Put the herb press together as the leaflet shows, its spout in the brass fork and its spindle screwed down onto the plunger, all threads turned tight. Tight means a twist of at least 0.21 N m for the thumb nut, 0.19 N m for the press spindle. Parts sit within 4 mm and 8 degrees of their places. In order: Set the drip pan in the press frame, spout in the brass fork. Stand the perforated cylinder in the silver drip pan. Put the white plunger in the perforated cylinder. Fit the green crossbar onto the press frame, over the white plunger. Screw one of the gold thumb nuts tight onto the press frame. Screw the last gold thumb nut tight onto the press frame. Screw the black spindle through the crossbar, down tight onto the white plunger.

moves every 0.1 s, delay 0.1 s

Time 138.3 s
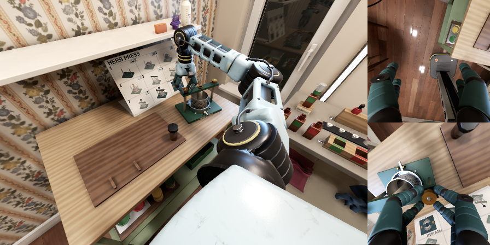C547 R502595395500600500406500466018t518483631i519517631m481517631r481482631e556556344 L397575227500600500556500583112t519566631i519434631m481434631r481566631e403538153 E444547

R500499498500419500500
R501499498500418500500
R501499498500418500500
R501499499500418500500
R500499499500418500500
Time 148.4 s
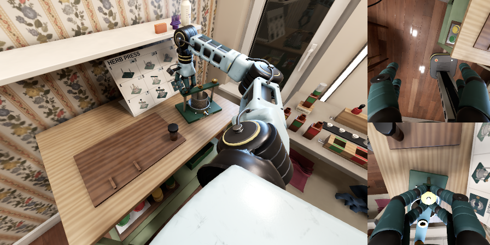C547 R502595395500600500437500578002t519492630i519510631m481506630r481493630e557555344 L397575227500600500556500583112t519566631i519434631m481434631r481566631e403538152 E444547

R501499498500557500500
R501499498500570500500
R501499498500576500500
R501499498500578500500
R501499498500580500500
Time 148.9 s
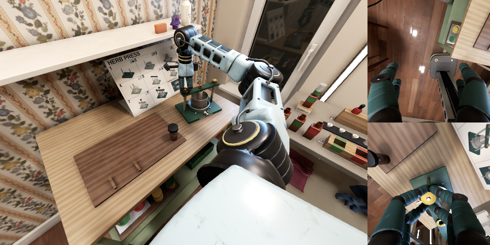C547 R502595395500600500507500600000t520492629i519509630m481506630r481494630e557556344 L397575227500600500556500583112t519566631i519434631m481434631r481566631e403538152 E444547

R500499498500580500500
R500499498500580500500
R500499498500579500500
R500499499501579500500e501497501
R500499499501579500500
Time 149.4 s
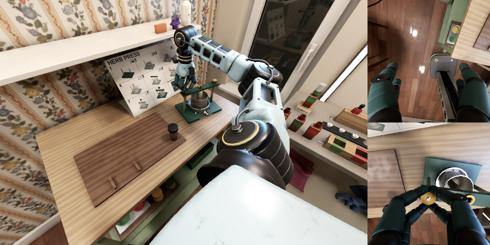C547 R502595395500600500590500543000t520492629i519508630m481506630r481493630e556556344 L397575227500600500556500583112t519566631i519434631m481434631r481566631e403538152 E444547

R500499499500580500500
R500499499500580500500
R500499499500580500500
R501499499500580500500
R501499500500580500500
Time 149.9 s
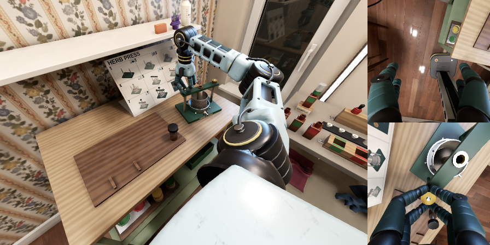C548 R501598394500600500588500452000t520493629i519508630m481506630r481493630e556557342 L396577226500600500557500582112t519566631i519434631m481434631r481566631e401541152 E444547

R501498500500579500500
R501498500500579500500
R501499500500579500500
R501499499500575500500
R502498499500567500500
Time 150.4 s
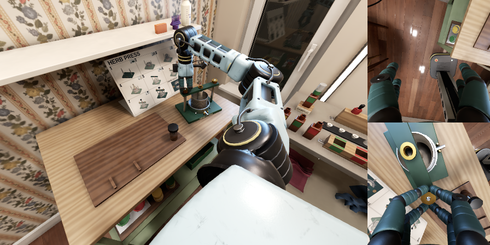C547 R502595395500600500503500400000t520493629i519508630m481506630r481494630e557555344 L397575227500600500556500583112t519566631i519434631m481434631r481566631e403538153 E444547

R502498499500556500500
R502498499500546500500
R502498499500537500500
R502498499500529500500
R502498499500520500500
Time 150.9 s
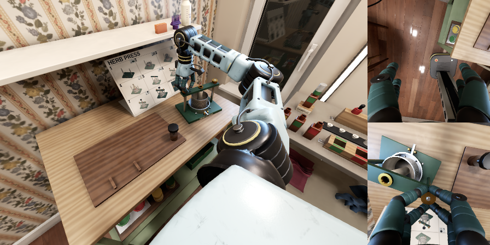C547 R502595395500600500434500425000t520492629i519507630m481507630r481496629e557555344 L397575227500600500556500583112t519566631i519434631m481434631r481566631e403538152 E444547

hold
hold
hold
hold
hold
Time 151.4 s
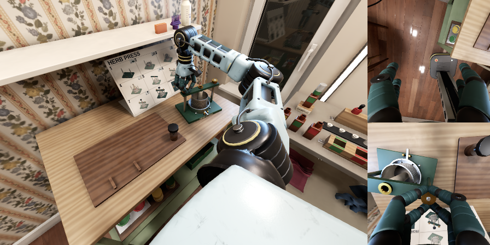C547 R502595395500600500422500437000t520493629i519506630m481508631r481496629e557555344 L397575227500600500556500583112t519566631i519434631m481434631r481566631e403538152 E444547

R502498499501510500500
R502498499500520500500
R502498499500529500500
R501498499500532500500
R501498499500534500500
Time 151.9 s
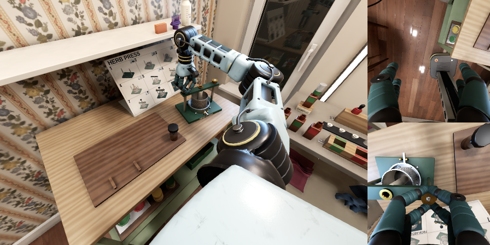C547 R502596395500600500412500453000t519494629i519504629m481508631r481497629e557555344 L397575227500600500556500583112t519566631i519434631m481434631r481566631e403538152 E444547

R502498499500532500500
R502498499500525500500
hold
hold
hold
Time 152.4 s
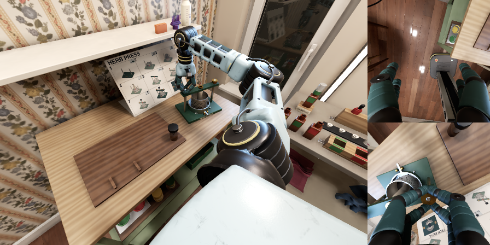C547 R502596395500600500401500484000t519494629i519504629m481508631r481497629e557555344 L397575227500600500556500583112t519566631i519434631m481434631r481566631e403538152 E444547

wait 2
R502497499t499505498i500492496r500508496
Rt499501499i500497498m500491496r500502498
R502496499t499493501i500507501m500502499r500492501
Rt499488502i500515502m500510500r500485502
R502495499t499488502i500517502m500510500r500483503
R502492498i500518503m500507501r500481504
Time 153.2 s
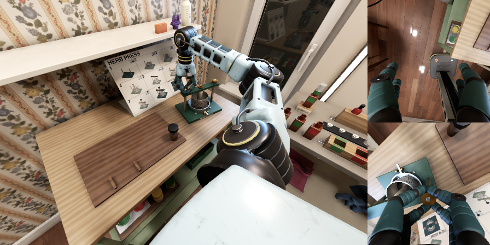C547 R502596395500600500401500484002t519486630i519504628m481513631r481497627e557555343 L397575227500600500556500583112t519566631i519434631m481434631r481566631e403538152 E444547

R501485498t500485501i500533503m500515501r500465504
R499482497500499500500t500486500i500530500m500515500r500472500
R497480492500492500500i500515500r500485500
R495479483500484500500i500503500r500497500
R492481469500472500500r500503500
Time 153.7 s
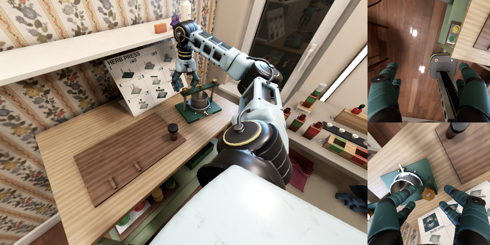C547 R501590394500600500402500481052t518468631i519537631m481530631r481464631e556555344 L397575227500600500556500583112t519566631i519434631m481434631r481566631e403538152 E444547

R489484458500462500500i500496500
R486489451500453500500i500498500m500501500r500502500
R485494448500446500500
R484498448499443500500
R485501449499441499500
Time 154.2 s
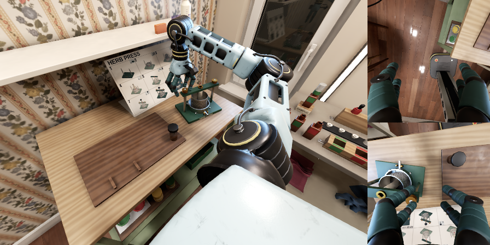C548 R496588376500600501430501428049t518467631i519533631m481532631r481467631e561553340 L396577226500600500557500582112t519566631i519434631m481434631r481566631e401541152 E444547

R486504450499441500500
R486509450499440500500
R487517452499441500500
R488525456499443500500
R490533464499449500500
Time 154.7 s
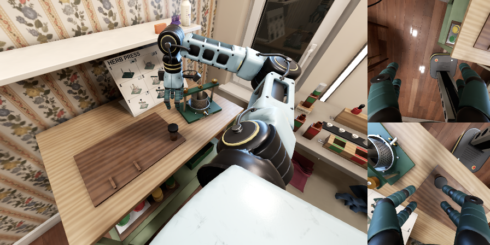C548 R491591359500600501493501400049t518467631i519533631m481532631r481467631e563551339 L396577226500600500557500582112t519566631i519434631m481434631r481566631e401541152 E444547

R493539473499457500500
R496537483499468500500
R499532491499479500500
R500520496
R500511498500495501500
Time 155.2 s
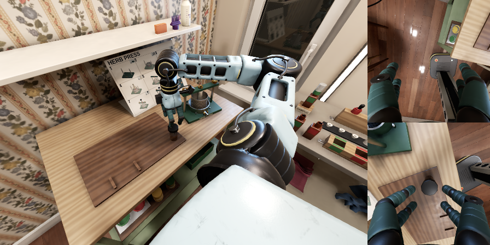C548 R488604351501600500541500409049t518467631i519533631m481532631r481467631e563551339 L396577226500600500557500582112t519566631i519434631m481434631r481566631e401541152 E444547

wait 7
R501499500
hold
hold
R501500499
hold
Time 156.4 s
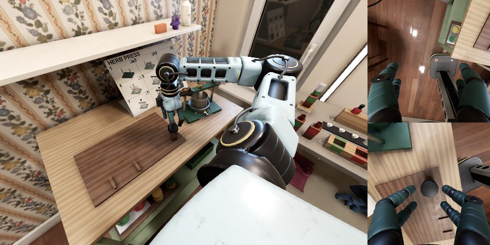C548 R488606351500600500543500410049t518467631i519533631m481532631r481467631e564551338 L396577226500600500557500582112t519566631i519434631m481434631r481566631e401541152 E444547

hold
R501507498
R501515497
R501523497
R501526497t500505500i500495500m500495500r500505500
R501525498
R501520499t500505500i500495500r500505500
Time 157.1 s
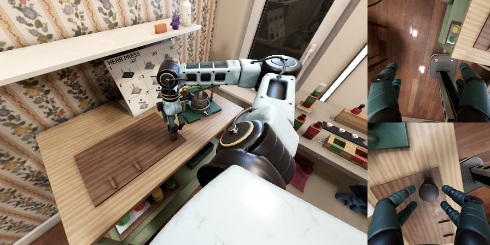C548 R488612351500600500543500410048t518468631i519532631m481532631r481468631e563551338 L396577226500600500557500582112t519566631i519434631m481434631r481566631e401541152 E444547

R501512499t500505500i500495500m500495500r500505500
R501506499t500505500i500495500m500495500r500505500
Rt500505500i500495500m500495500r500505500
Rt500505500i500495500m500495500r500505500
Rt500499500i500495500m500501500r500502500
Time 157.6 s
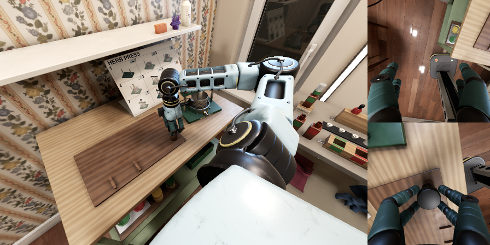C548 R488617350500600500543500410033t518476631i519525631m481525631r481475631e563552338 L396577226500600500557500582112t519566631i519434631m481434631r481566631e401541152 E444547

Rt500502499i500497499m500497499r500503499
Rt500506498i500491497m500490497r500510497
Rt500512497i500485495m500483495r500517495
R500498499t500512496i500483494m500481494r500519493
R500490499r500518494
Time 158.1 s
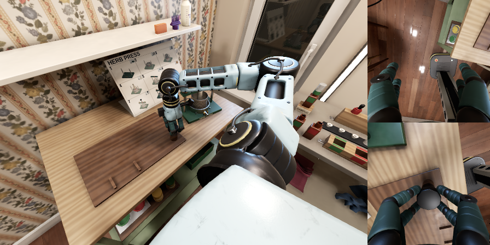C548 R488617350500600500543500410028t519478630i519522631m481523631r481477631e563552338 L396577226500600500557500582112t519566631i519434631m481434631r481566631e401541152 E444547

R500478499500499500500
R501462500500494500500t500510497i500483494
R502449501500487500500
R503440504500473500500
R506437507500460500500
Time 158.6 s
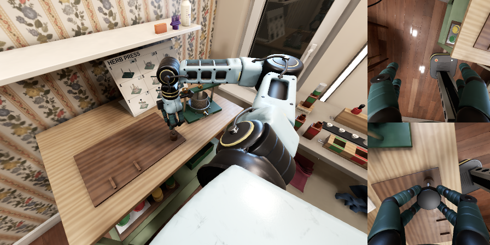C547 R489604352500600500550500413027t519479630i519522630m481523631r481478631e564548340 L397575227500600500556500583112t519566631i519434631m481434631r481566631e403538153 E444547

R509440512500450500500
R512446517500445500500
R515454522500442499500
R517461527500442500500
R520469530500442500500
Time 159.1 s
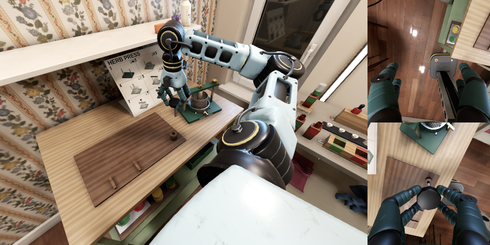C548 R492585357500600500592500462026t519479630i519522630m481523631r481478631e564550338 L396577226500600500557500582112t519566631i519434631m481434631r481566631e401541152 E444547

R521475533501442500500
R523482535501442500500
R523486536501442500500
R524491537501442500500
R524494538501442500500
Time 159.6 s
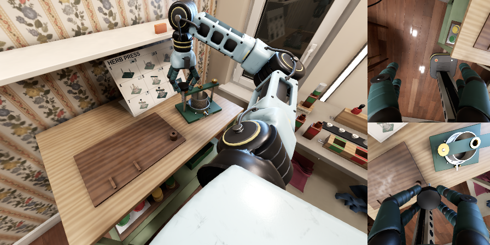C548 R500577370499600499593501537026t519479630i519522630m481523631r481478631e564549338 L396577226500600500557500582112t519566631i519434631m481434631r481566631e401541152 E444547

R525497538501441499500
R526499539501441499500
R526500541501441500500
R527501543501442500500
R528502544501445500500e486508508 Le501500501
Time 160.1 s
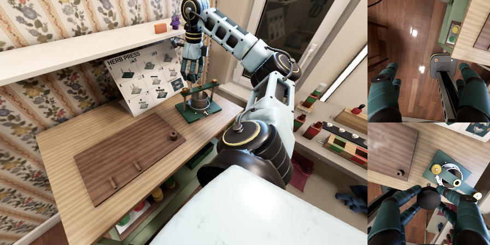C548 R509576385500600499541501591026t519479630i519522630m481523631r481478631e562551339 L396577226500600500557500582112t519566631i519434631m481434631r481566631e401541152 E444547

R528503544501448500500e483506508
R525504540501456499500e484502508 Le501498500
R521505534502465499500
R515508524502476499500
R511510515502485499500
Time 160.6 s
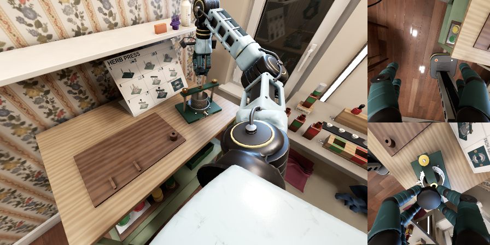C547 R519575403499600499481501598026t519479630i519522630m481523631r481478631e557551343 L397575227500600500556500583112t519566631i519434631m481434631r481566631e403538152 E444547

R506509508501492499500t499509498i501483495m501482494r501518494
Ri501483495m501482494r501518494
Ri501483495m501482494r501518494
Ri501484494m501482494r501518494
Ri501484494m501482494r501518494
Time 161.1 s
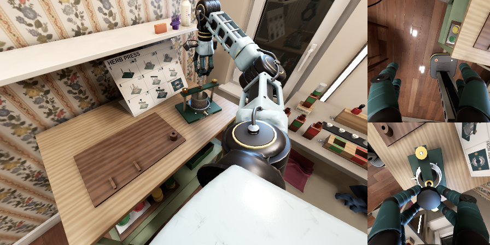C547 R521578406500600500471500596027t519479630i519522631m481523631r481478631e556551344 L397575227500600500556500583112t519566631i519434631m481434631r481566631e403538152 E444547

Ri501484494m501482494r501518494
Ri501484494m501482494r501518494
Ri501484494m501482494r501518494
Ri501484494m501482494r501518494
R500498497i501484494m501482494r501518494
Ri501484494m501482494r501518494
Ri501484494m501482494r501518494
R500499498i502484494m502482494r502518494
Ri502484494m502482494r502518494
Ri502484494m502482494r502518494
Ri502484494m502482494r502518494
R500500499i502484494m502482494r502518494
R500501499i502484494m502482494r502518494
R500503499i502484494m502482494r502518494
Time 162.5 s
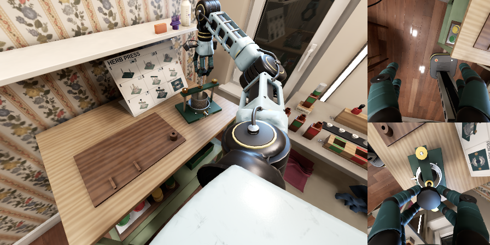C547 R521578406500600500471500596026t519479630i519522631m481523631r481478631e556551344 L397575227500600500556500583112t519566631i519434631m481434631r481566631e403538152 E444547

R500504499i502484494m502482494r502518494
R500504499i502484494m502482494r502518494
Ri502484494m502482494r502518494
Ri502484494m502482494r502518494
Ri502484494m502482494r502518494
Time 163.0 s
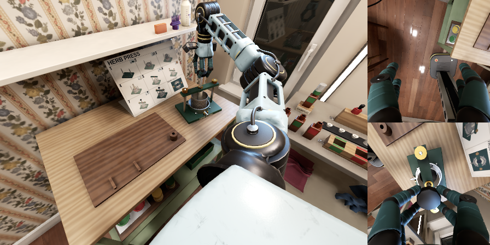C547 R521580406500600500471500596026t519479630i519521630m481523631r481478631e557551344 L397575227500600500556500583112t519566631i519434631m481434631r481566631e403538152 E444547

Ri502484494m502482494r502518494
Ri502484495m502482494r502518494
Ri502484495m502482494r502518494
R501500498500506500500i502484495m502482494r502518494
R501500499500517500500t499509497i502484494m502482494r502518494
R501500499500535500500i502484494m502482494r502518494
R501500499500555500500i502484494m502482494r502518494
R501500499500569500500i502484495m502482494r502518494
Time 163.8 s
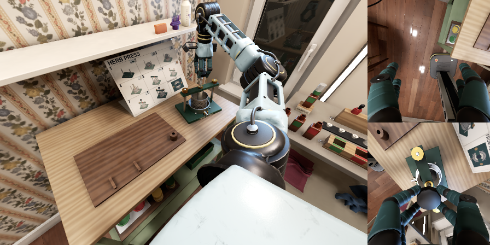C547 R521580406500600500485500599027t519479630i519521630m481523631r481478631e557551344 L397575227500600500556500583112t519566631i519434631m481434631r481566631e403538152 E444547

R501500499500578500500i502484495m502482494r502518494
R501500498500581500500i502484495m502482494r502518494
R501500498501583500500i502484495m502482494r502518494
R501500498501583500500i502484495m502482494r502518494
R501500498501584500500i502484495m502482494r502518494
